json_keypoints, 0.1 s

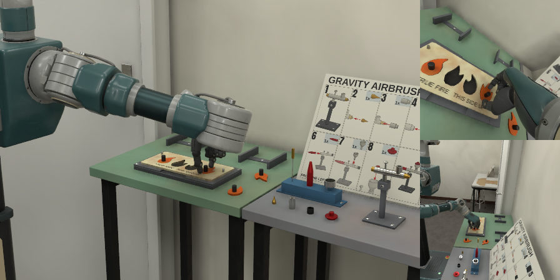R 481 -186 37, 5 6 -100, 100 1 5, 17, tips 15 24 124, 15 69 126, 6 44 68, -10 41 61, -22 40 55. Base. Camera -880 -1312 683, 74 60 -31, 63 -78 0
{"arm": {"points": [475.0, -192.4, 156.8, 462.0, -185.8, 36.3, 499.1, -185.3, 38.0], "thumb": [15.1, 24.2, 124.0], "index": [15.0, 69.2, 125.5], "middle": [6.2, 43.7, 68.3], "ring": [-10.0, 41.1, 60.6], "little": [-21.7, 40.1, 55.4]}, "base": [0.0, 0.0, 0.000]}

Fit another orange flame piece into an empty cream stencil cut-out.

{"arm": {"points": [475.0, -192.4, 156.9, 461.9, -185.8, 36.3, 499.2, -185.3, 38.1], "thumb": [15.2, 23.1, 124.0], "index": [15.0, 68.9, 125.5], "middle": [6.2, 42.7, 72.3], "ring": [-10.0, 40.7, 65.5], "little": [-20.7, 39.1, 59.4]}}
